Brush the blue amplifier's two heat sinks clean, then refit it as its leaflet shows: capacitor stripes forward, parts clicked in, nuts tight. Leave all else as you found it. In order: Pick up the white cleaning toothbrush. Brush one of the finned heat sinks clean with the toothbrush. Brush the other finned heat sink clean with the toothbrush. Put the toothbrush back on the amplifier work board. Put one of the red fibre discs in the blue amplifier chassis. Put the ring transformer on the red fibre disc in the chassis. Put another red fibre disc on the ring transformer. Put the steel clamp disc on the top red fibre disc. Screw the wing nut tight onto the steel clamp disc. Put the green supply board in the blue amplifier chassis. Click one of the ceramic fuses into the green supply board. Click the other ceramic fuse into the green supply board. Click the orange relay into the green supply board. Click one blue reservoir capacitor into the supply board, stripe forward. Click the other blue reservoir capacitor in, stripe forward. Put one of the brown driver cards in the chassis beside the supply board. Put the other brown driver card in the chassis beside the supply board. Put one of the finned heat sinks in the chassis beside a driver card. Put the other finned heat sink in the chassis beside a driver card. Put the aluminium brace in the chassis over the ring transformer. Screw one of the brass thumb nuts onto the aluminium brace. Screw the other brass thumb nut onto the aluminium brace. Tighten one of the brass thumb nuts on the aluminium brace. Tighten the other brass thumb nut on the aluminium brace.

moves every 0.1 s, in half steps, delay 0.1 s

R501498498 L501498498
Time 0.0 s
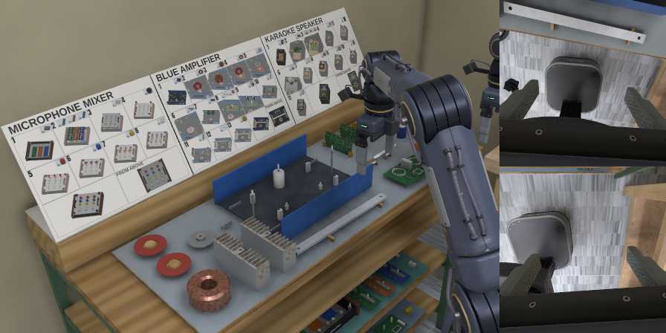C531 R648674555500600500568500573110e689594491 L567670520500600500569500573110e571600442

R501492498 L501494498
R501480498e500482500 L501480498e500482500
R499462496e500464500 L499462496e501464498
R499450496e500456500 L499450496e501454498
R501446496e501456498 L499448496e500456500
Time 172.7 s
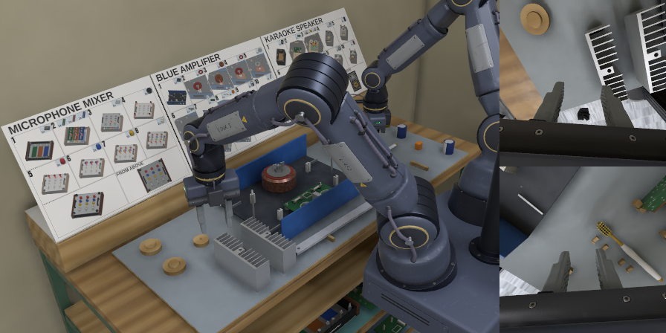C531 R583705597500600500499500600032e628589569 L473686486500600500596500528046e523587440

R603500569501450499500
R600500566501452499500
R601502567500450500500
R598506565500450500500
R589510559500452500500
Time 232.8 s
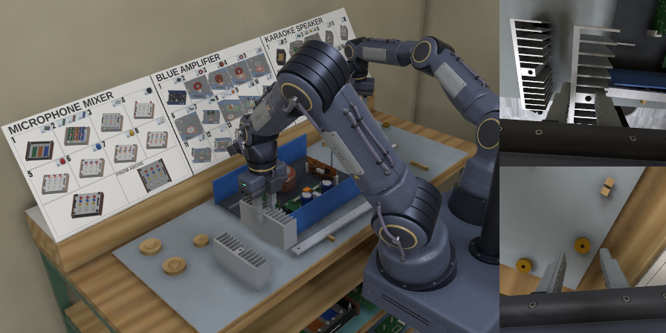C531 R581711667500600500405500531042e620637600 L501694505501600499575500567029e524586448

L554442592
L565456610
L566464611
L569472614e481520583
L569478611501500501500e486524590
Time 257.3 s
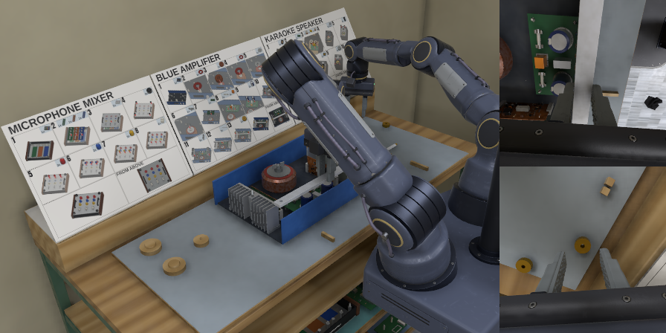C531 R581711667500600500405500531042e620638600 L539692544500600499565499424021e517595479

L432508587
L443522572501498501500
L465528544
L483526522
L496514504
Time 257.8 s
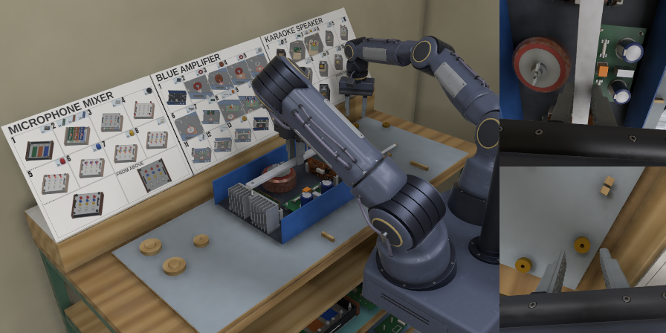C531 R581711667500600500405500531042e620637600 L522694565500600499566499425021e512607493

hold
hold
hold
L501500499
L501502499
L501506499
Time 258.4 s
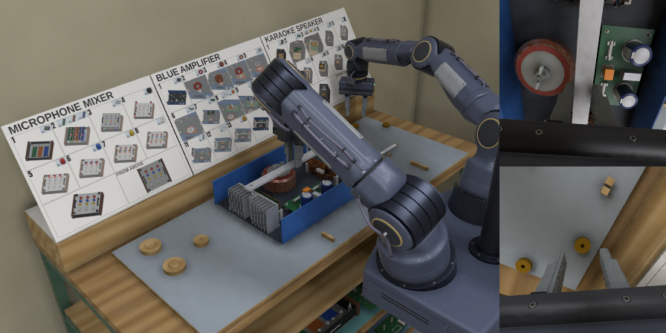C531 R581711667500600500405500531042e620637600 L522696566500600500566500425021e512608494

L501508499
L503508497
L501508496
L500508497
L499508499
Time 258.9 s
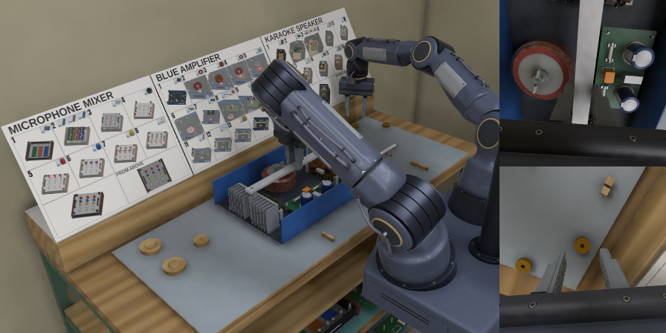C531 R581711667500600500405500531042e620637600 L522698566500600500566500425021e512609494

L499508499
L500508497
L501508496
L500508497
L500508497
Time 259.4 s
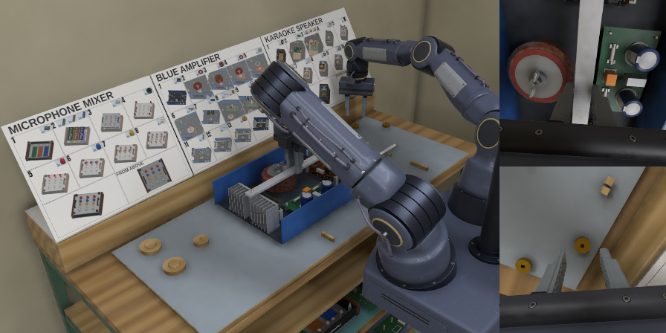C531 R581711667500600500405500531042e620637600 L522701566500600500566500425021e512610495

L501506499
L501504499
L500498497
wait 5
L501498499500500500513
hold
hold
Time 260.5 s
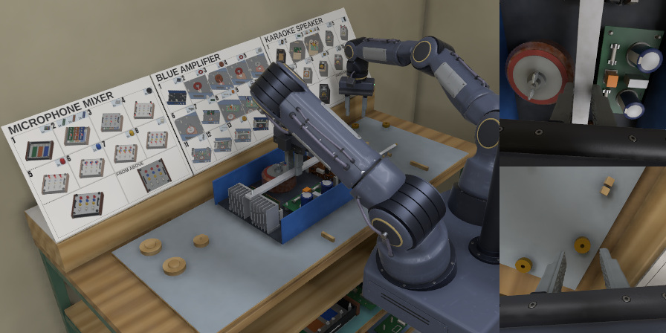C531 R581711667500600500405500531042e620637600 L522702566500600500566500425021e511611496

hold
hold
hold
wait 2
R501510496 L501484496
R501526496 L498470493500498500500
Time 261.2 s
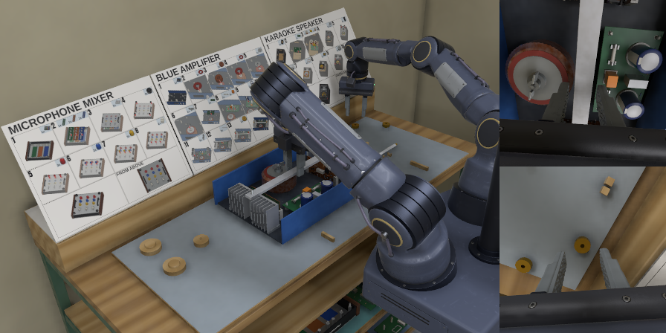C531 R581711667500600500405500531042e620637600 L522702566500600499566500425034e512611496

R503540497 L488466478500490500500
R501546499 L474468457500478500500
R501536496 L454472429501468499500
R500518497 L442474407500462500500
R500508497 L434478394500458500500
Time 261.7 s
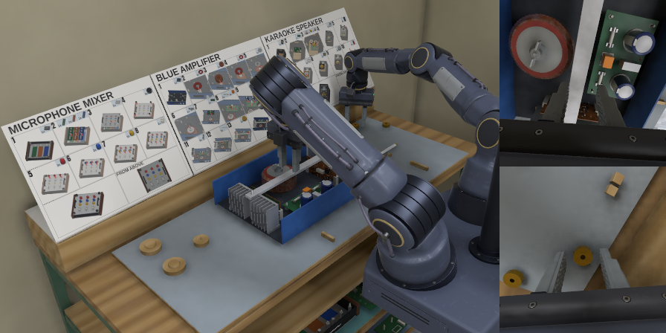C531 R581721667500600500405500531042e620642601 L517695558500600500576500435034e511604486

R501504496500500500460 L431482392500458500500
R500500497500500500460 L429484390500460500500
R500498497500500500460 L429484387500460500500
L431486389500460500500e512478422
L431488389499460499500e515482430
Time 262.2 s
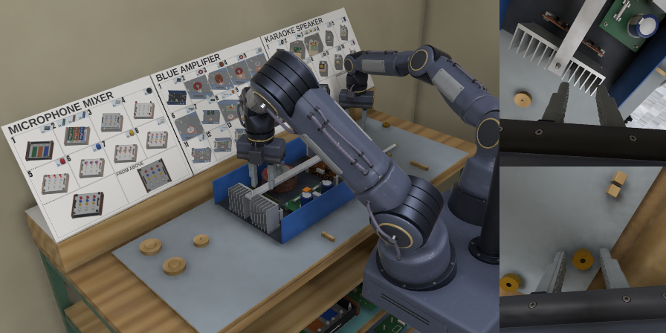C531 R581723667500600499405500531042e619644601 L500690533500600500594500465034e513594462

R501498499501500501470 L429488390499460499500e520484440
L429488390499460501500e523486448
L431490392499460501500
L434492391500460500500
L437492400500460500500
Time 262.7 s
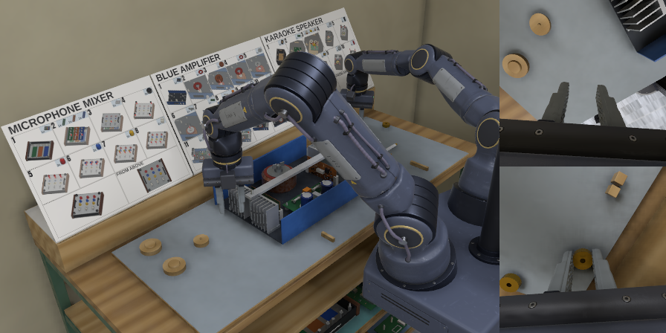C531 R581723667500600500405500531023e620643601 L480687501500600500600500505034e519589445

L446492413500462500500
L463494440499472501500
L477496460499482501500
L489498482
L497498494500498500500
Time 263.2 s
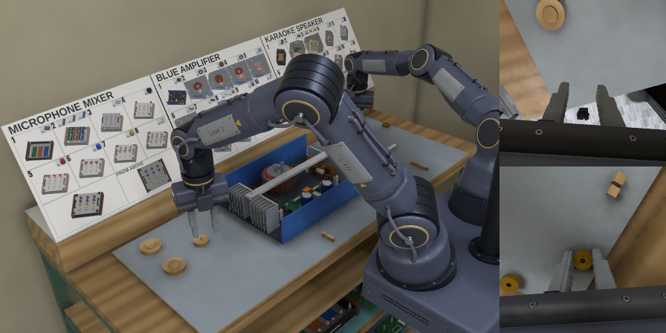C531 R581723667500600500405500531023e620643601 L468686482500600500595500532034e522588440

hold
hold
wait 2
L504498498
hold
L503498500
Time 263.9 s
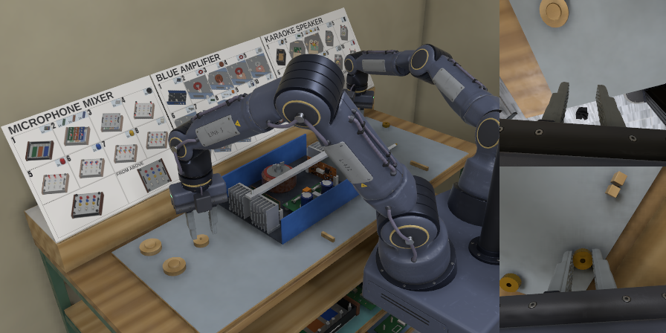C531 R581723667500600500405500531023e620643601 L467686481500600500594500534034e522588440

hold
hold
R500486497
R500472494
R491458481500494500500
R477452460500488500500
